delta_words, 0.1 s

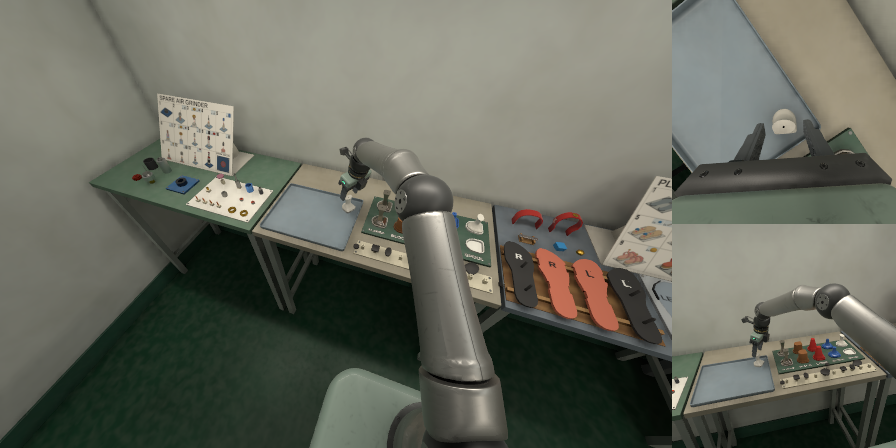R 51 624 711, -18 96 21, 76 0 65, 54. Base. Camera 706, 0 75 66, 100 0 0

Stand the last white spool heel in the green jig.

R left 2 down 18 away 1 tipaway 0 B500500500
